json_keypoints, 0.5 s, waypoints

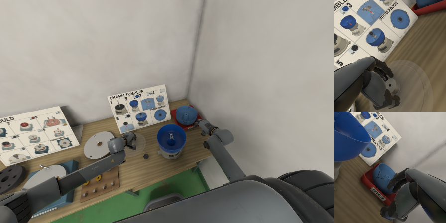R 468 -335 117, 30 -8 -95, 94 17 28, 46, tips 17 15 123, 26 78 124, 6 78 124, -13 40 67. L 531 130 26, -1 0 -100, -96 29 1, 47, tips 17 -15 124, 26 -78 125, 6 -79 124, -13 -40 67. Base. Head -14 49. Camera 126 -19 770, 64 -16 -75, -25 -97 0
{"right": {"points": [432.0, -325.4, 231.3, 436.9, -341.0, 107.9, 499.5, -329.8, 126.8], "thumb": [16.7, 15.0, 123.4], "index": [26.4, 77.7, 124.3], "middle": [5.6, 77.9, 124.3], "ring": [-13.1, 40.3, 66.9]}, "left": {"points": [532.1, 130.2, 146.3, 498.8, 139.8, 26.6, 563.3, 120.5, 26.0], "thumb": [16.6, -14.9, 123.7], "index": [26.4, -78.5, 124.6], "middle": [5.6, -78.9, 124.5], "ring": [-13.1, -40.3, 66.5]}, "base": [0.0, 0.0, 0.000], "head": [-0.251, 0.848]}

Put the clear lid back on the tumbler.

{"right": {"points": [432.6, -325.0, 230.9, 437.5, -340.5, 107.5, 500.0, -329.3, 126.4], "thumb": [15.6, 15.9, 123.4], "index": [26.7, 77.7, 124.3], "middle": [5.6, 77.2, 124.3], "ring": [-13.4, 41.1, 65.3]}, "left": {"points": [531.3, 129.8, 146.7, 508.4, 136.8, 26.8, 553.7, 123.0, 26.7], "thumb": [16.6, -22.2, 122.8], "index": [25.7, -71.2, 123.7], "middle": [5.6, -71.5, 123.6], "ring": [-13.2, -40.3, 66.6]}, "base": [-0.1, 0.0, -0.001]}
